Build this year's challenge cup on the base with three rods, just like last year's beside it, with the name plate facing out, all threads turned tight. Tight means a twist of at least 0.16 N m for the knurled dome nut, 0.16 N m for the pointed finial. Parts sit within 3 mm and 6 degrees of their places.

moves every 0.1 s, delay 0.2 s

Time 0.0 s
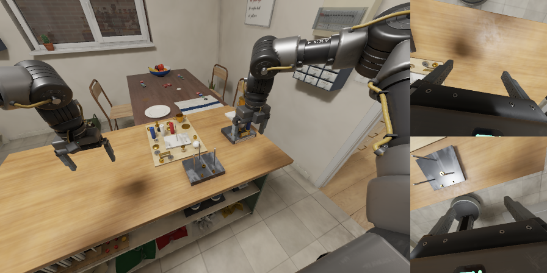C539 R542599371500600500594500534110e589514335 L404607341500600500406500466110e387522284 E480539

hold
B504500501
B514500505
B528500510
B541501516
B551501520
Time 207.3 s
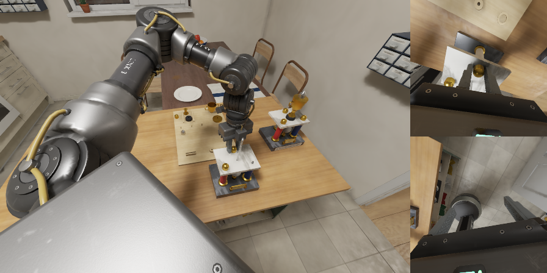C548 R644597263500600500576500435110e637512204 L527624343508599491575500566027e468534368 E541548

L500500500499469500500
hold
hold
hold
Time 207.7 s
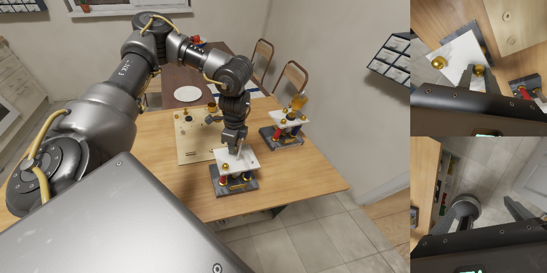C548 R644597263500600500576500435110e637512204 L527624343511599494545500589027e466536369 E541548

L500499499500525500490e502496499
L500499499501550500500
L500500500500566500500e510491497
L500500500500568500500
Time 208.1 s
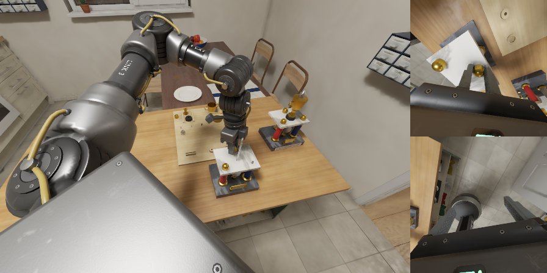C548 R644597263500600500576500435110e637512204 L527624343509599491569500572023e467535368 E541548

L500500500500568500500
L500500500500568500500e522490493
L500500500500568499500
L500500500500559499510
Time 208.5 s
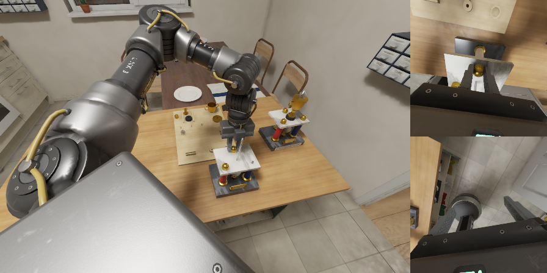C548 R644597263500600500576500435110e637512204 L527624343497599488598501480023e474532366 E541548

L500500500500518499505
L500500500500471500500e491503503
L499500500500440500500
L499500500500433500500
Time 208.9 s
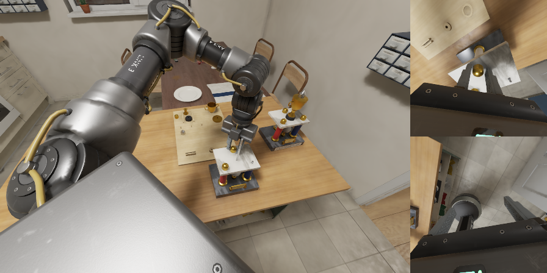C548 R644598263500600500576500435110e636512204 L527624343496599488596500471028e476530366 E541548

L499500500500432500500
L500499500500433500500e482508505
L501500500500433500500
L501500500500441500489
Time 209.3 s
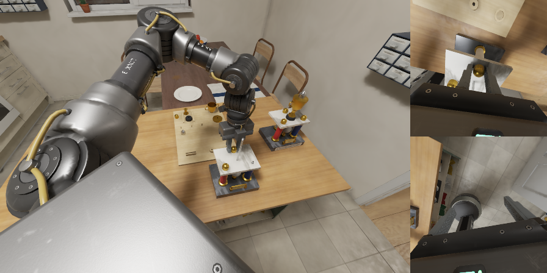C548 R644597263500600500576500435110e637512204 L527624343507599490582500557028e468534368 E541548

L500500499500482500500e499500500
L500500500500529500500
L500500500500560500500
L500500500500567500500e514493496
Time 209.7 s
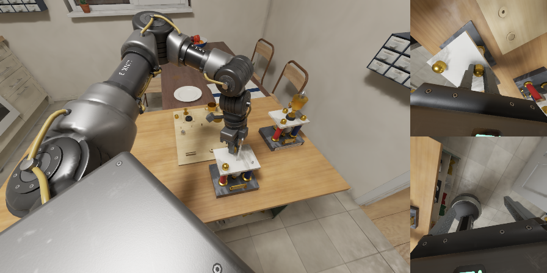C548 R644598263500600500576500435110e637512204 L527624343508599491577500564022e467535368 E541548

L500500500500568500500
L500500500500567500500
L500500500501567500500e522486492
L500500500501560500510
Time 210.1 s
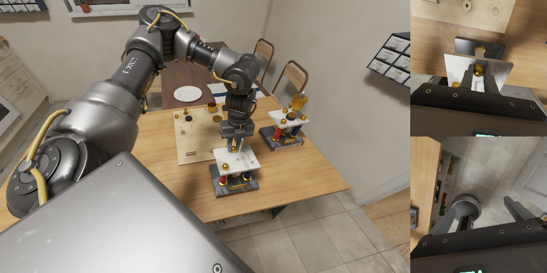C548 R644597263500600500576500435110e637512204 L527624343499599487600500491022e473532367 E541548

L500500500500518500505
L500500500500471500500
L500500500500440500500e479510508
L499500500500433500500
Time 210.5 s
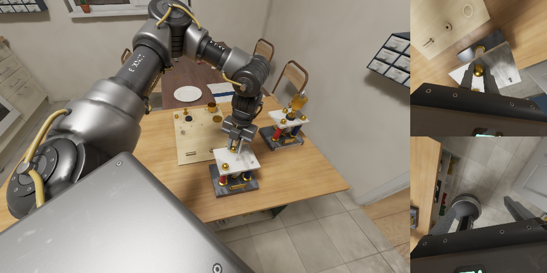C548 R644598263500600500576500435110e636512204 L527624343495599489592500462028e476530366 E541548

L500500500500432500500
L500500499500433500500e483509505
L500500499500432500500
L500499500500441500490
